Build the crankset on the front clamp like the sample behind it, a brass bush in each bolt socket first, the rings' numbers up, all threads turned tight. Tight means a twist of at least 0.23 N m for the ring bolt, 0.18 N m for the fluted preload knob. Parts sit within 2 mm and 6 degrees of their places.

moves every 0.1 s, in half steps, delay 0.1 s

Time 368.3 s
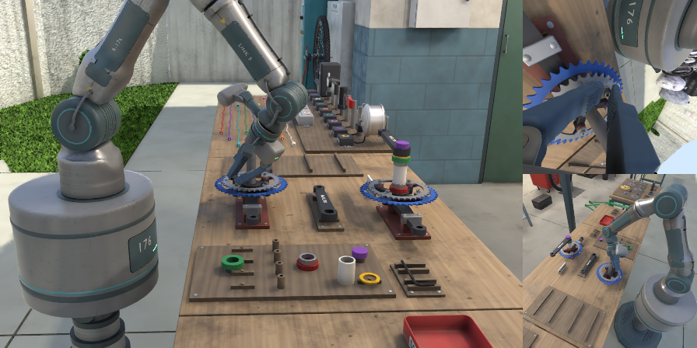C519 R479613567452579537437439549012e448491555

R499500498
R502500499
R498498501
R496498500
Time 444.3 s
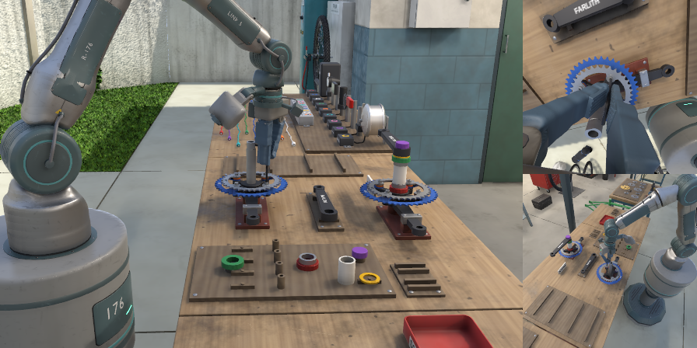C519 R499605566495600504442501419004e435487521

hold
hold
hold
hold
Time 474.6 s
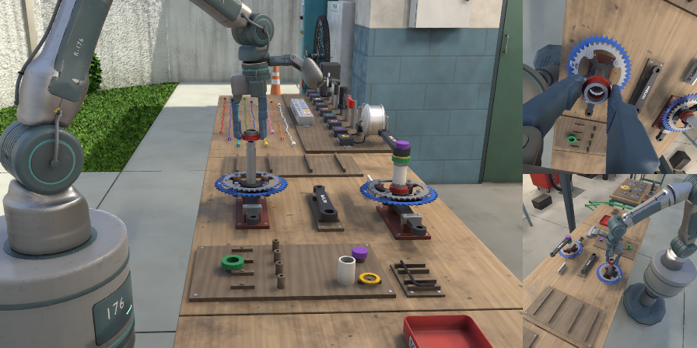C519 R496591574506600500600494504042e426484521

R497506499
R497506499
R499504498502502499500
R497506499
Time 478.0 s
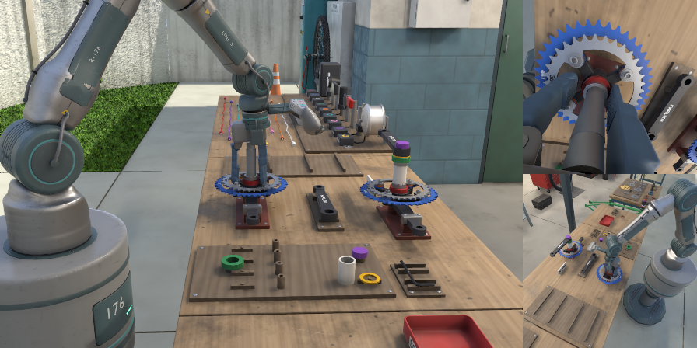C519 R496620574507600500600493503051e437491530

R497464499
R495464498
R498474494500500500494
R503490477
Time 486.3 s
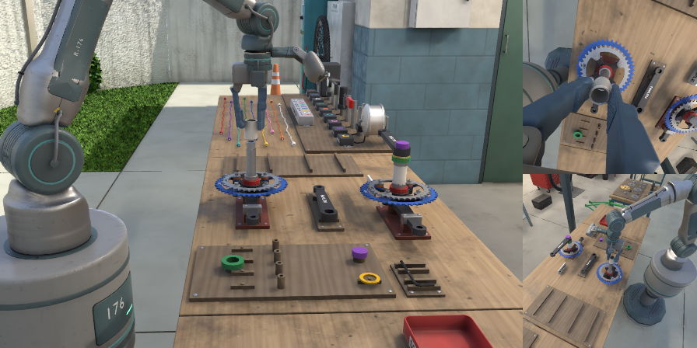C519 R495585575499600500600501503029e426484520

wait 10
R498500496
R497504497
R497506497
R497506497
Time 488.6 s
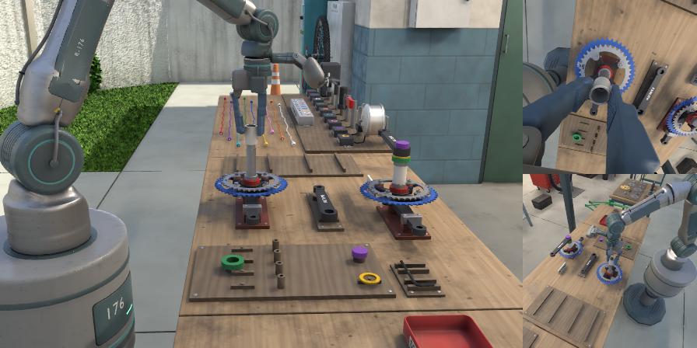C519 R495589574500600500600500503029e427484521

R497556499
R497560499
R497554499
R497542499
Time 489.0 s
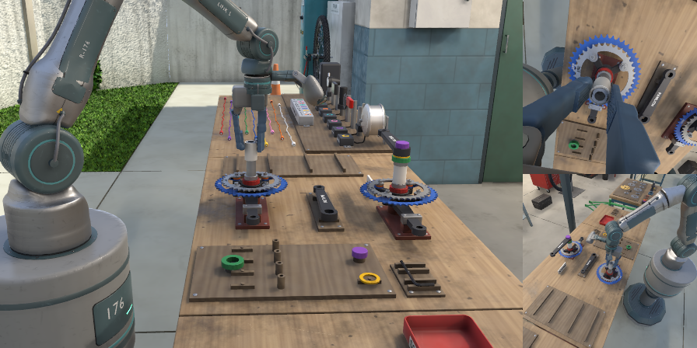C519 R495601574499600500600501503029e430487524

R497532497
R497520499
R497512499
hold
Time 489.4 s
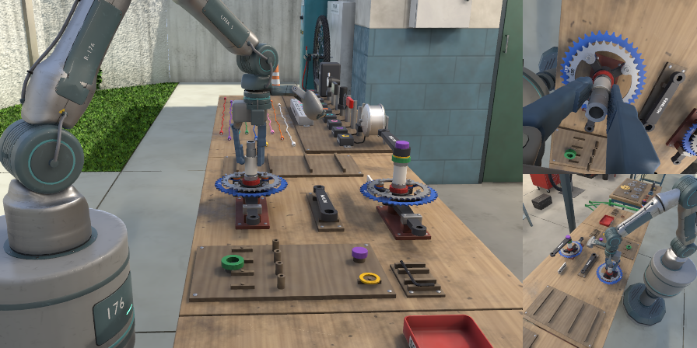C519 R495608574499600500600501503029e433488526

hold
R497498499500500500513
hold
hold
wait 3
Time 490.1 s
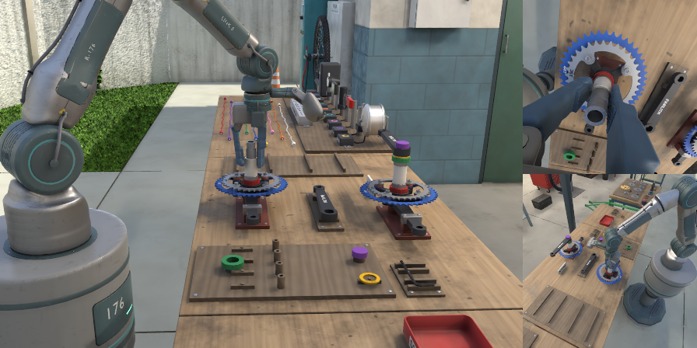C519 R495609574499600500600501503029e434489526

hold
R497498497
hold
R499498498
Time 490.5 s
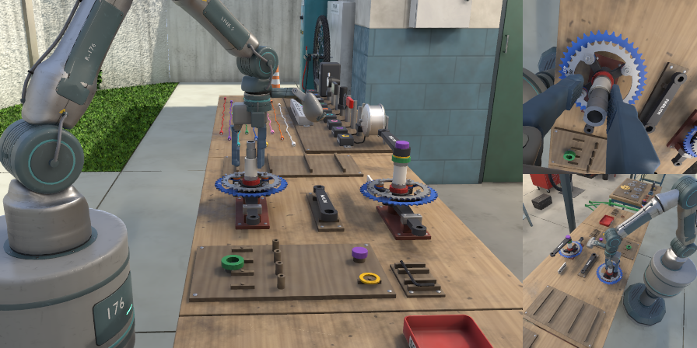C519 R495609574499600500600501503042e434489526

R504494498
R504478498
R500464500
R497464499
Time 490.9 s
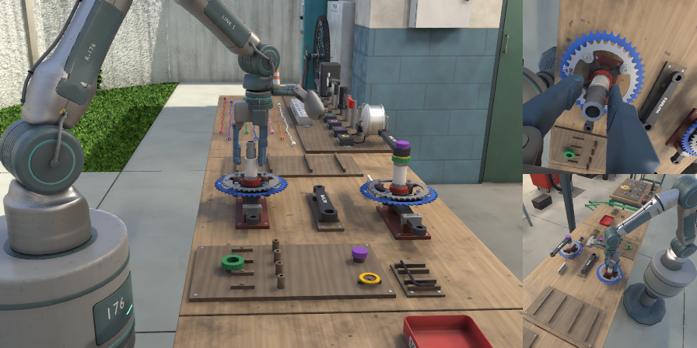C519 R495608574499600500600501503042e434489526

R498478496500500500515
R506494478
R516504456
R530514422
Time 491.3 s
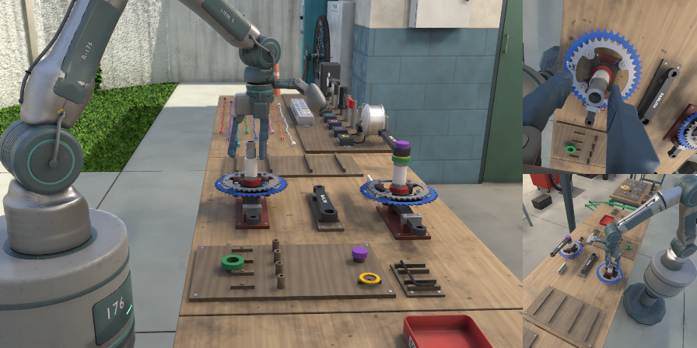C519 R496604573499600500600501503058e432487524

R542522398
R546526386
R545528384
R534528380
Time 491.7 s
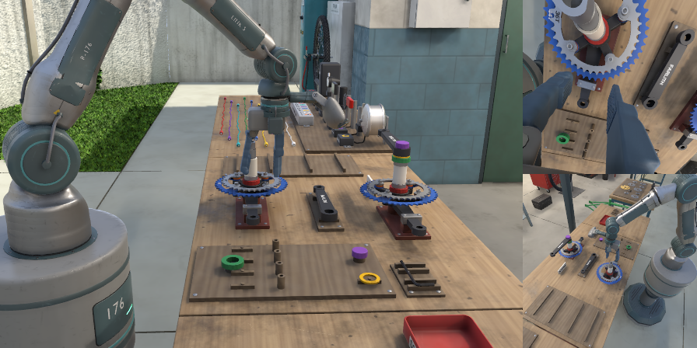C519 R505609551499600501600501503057e436487517

R522528376
R500528376
R483528377
R463528381
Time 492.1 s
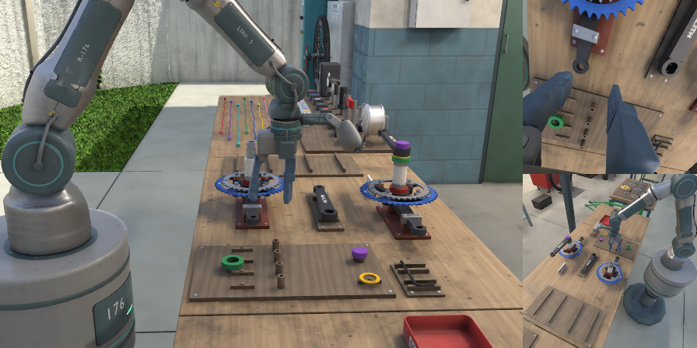C519 R509615528499600501600501503057e440487508

R448528385
R439526391
R437524396
R446522412
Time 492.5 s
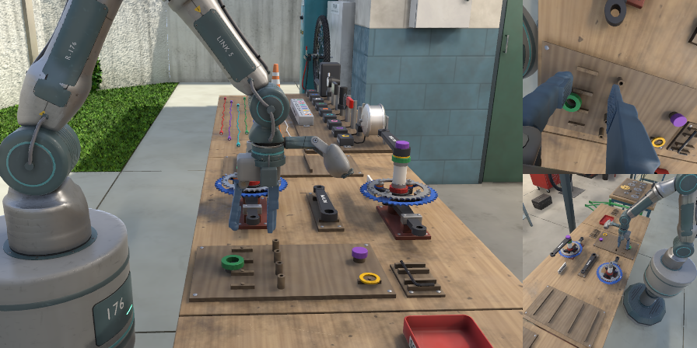C519 R499621504499600501600501503057e436485498

R456518430
R468512450
R478506468
R488500486
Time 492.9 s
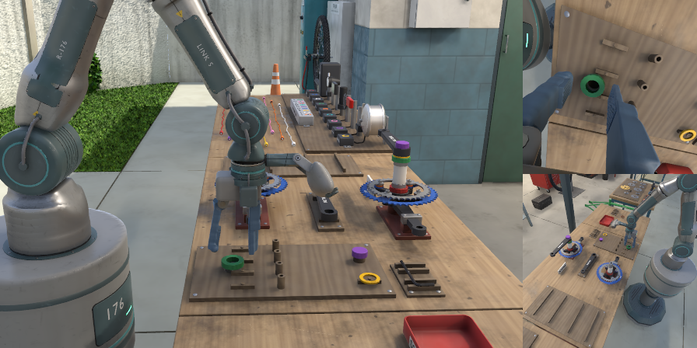C519 R489625488499600501600501503057e434483492

hold
hold
hold
hold
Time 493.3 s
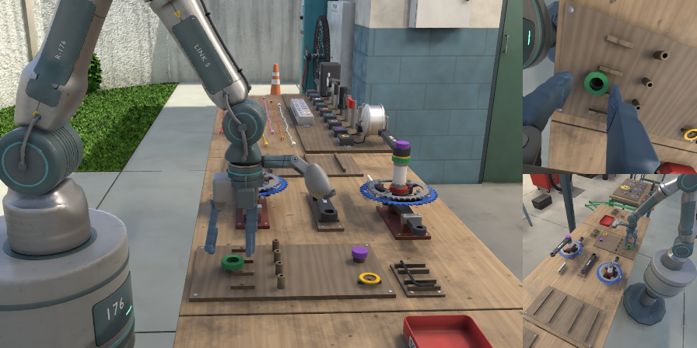C519 R488625487499600500600501503057e433483491

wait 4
R497508499500500500495
R497518499
R497528499
R496532500
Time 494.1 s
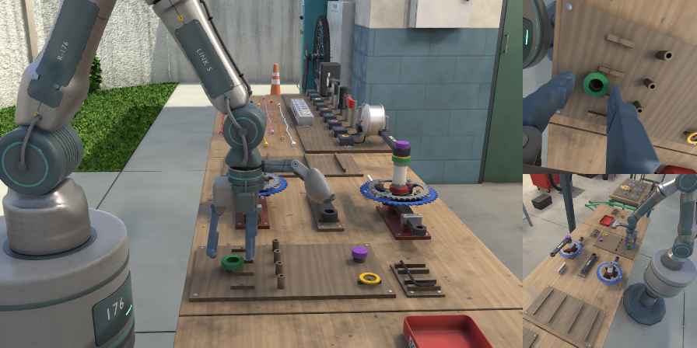C519 R488628487499600500600501503052e435484491

R496526500
R496514500
R496504500499500498500
hold
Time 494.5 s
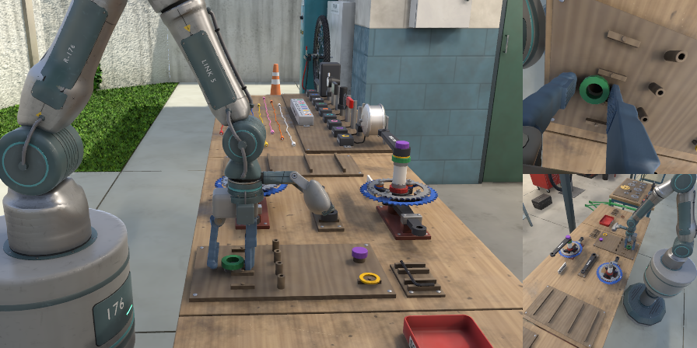C519 R488633487499600500600501503052e440486491

R498498501
R500498500500500500485
hold
hold
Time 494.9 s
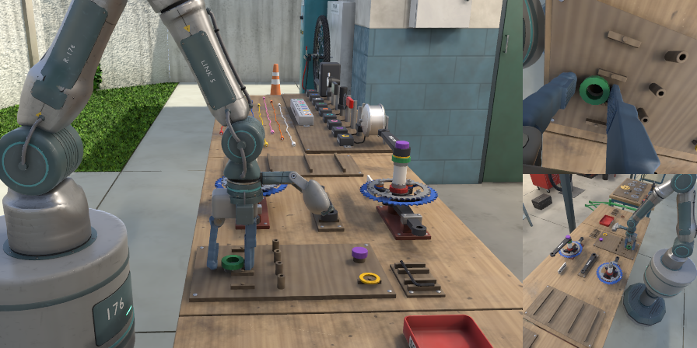C519 R488633487499600500600501503051e440486491

hold
hold
R497498499500500500494
hold
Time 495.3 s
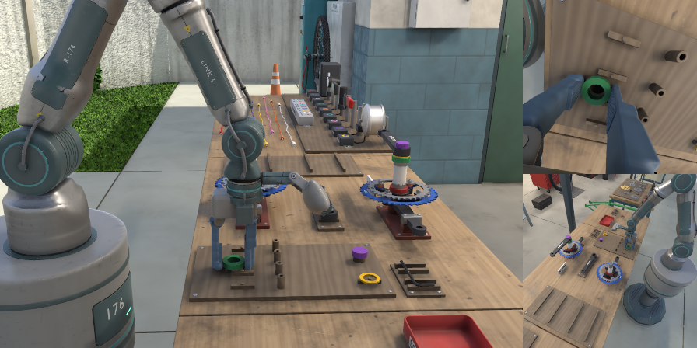C519 R488633487499600500600501503042e440486491

hold
R498484501
R498470501
R498454501
R497448503
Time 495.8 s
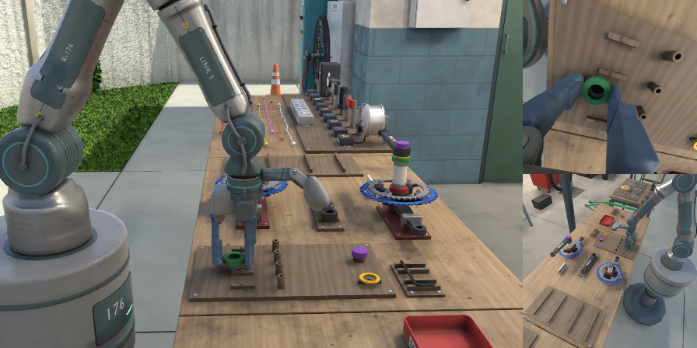C519 R488630487499600500600501503042e437485491

R500454520
R502466542
R506466576
R507456601
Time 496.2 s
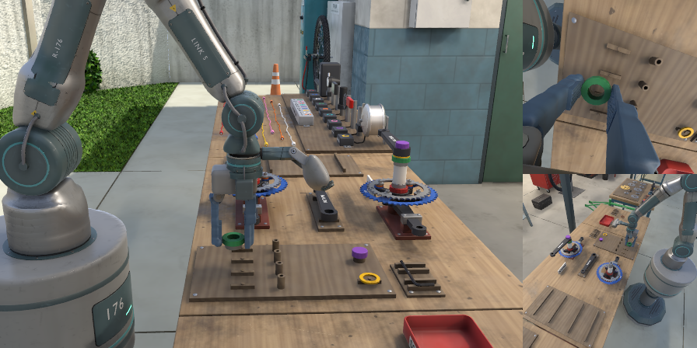C519 R488622491499600500600501503042e430482493

R506448614
R508446618
R508448618
R508448618
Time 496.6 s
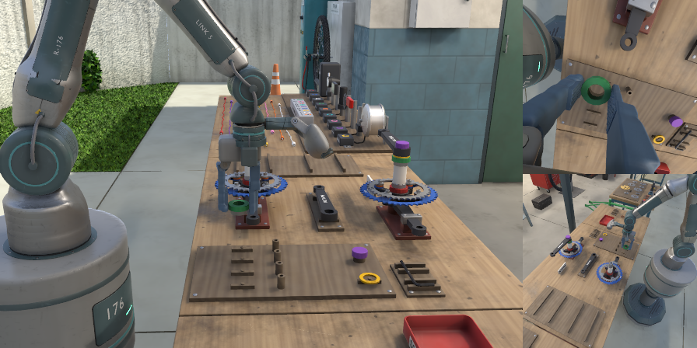C519 R490612514500600499600501503042e424480501

R508448618
R508448618
R507448616
R507448616
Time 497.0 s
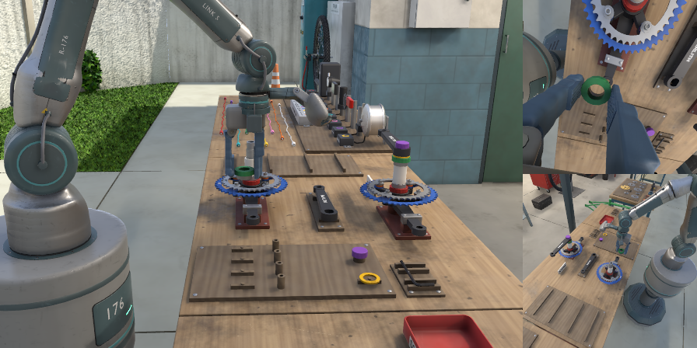C519 R493603536500600499600501503042e423480508

R508450614
R509452609
R506460593
R502472573
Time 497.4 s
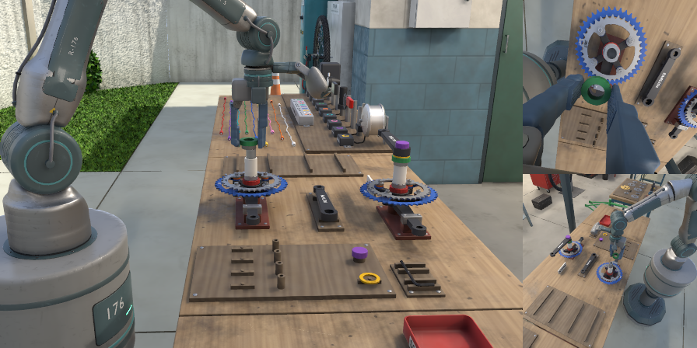C519 R495593560499600499600501503042e425483516

R501494543
R500512520
R500512504
hold
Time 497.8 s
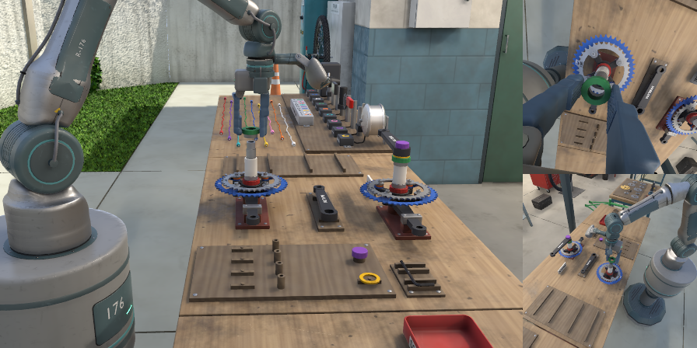C519 R496589573499600499600501503042e428485521

hold
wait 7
R497500499
R497504499
R496506500
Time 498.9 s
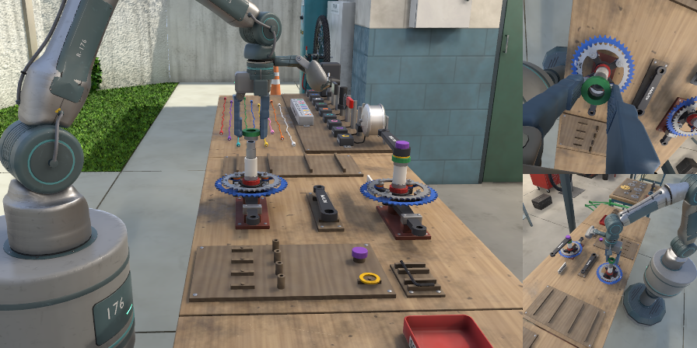C519 R496591574499600499600501503042e428485522

R496506500
R497506499
R497508499
R497506499
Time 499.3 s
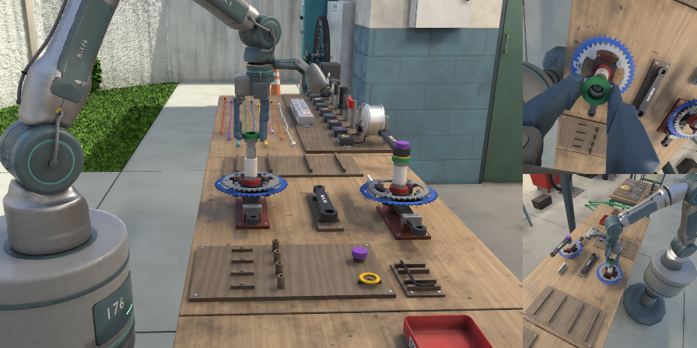C519 R496593574499600499600501503042e429485522

R497502499
hold
hold
R497504497
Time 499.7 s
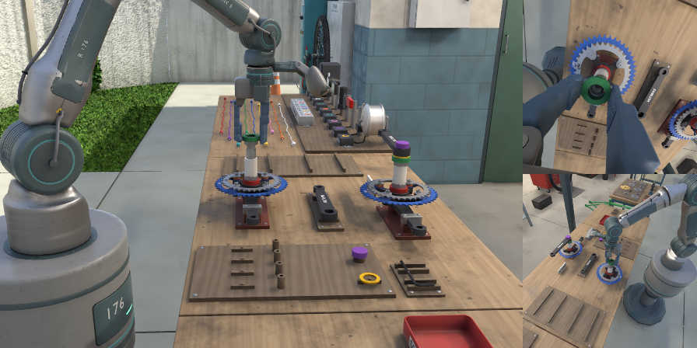C519 R496594574499600499600501503042e429486522

R497514497
R497524499
R499528498
R497526499
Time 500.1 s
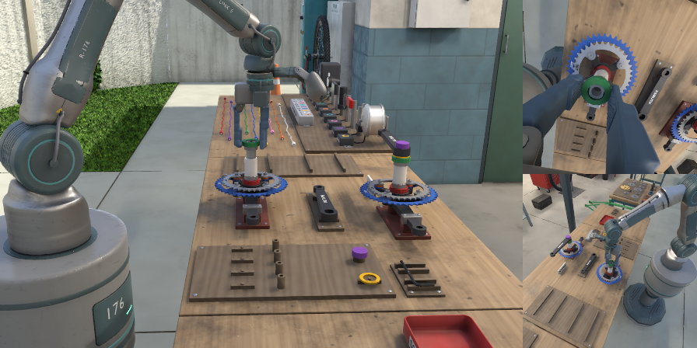C519 R496597574499600499600501503042e430486523

R497522499
R497514499
R497508499
hold
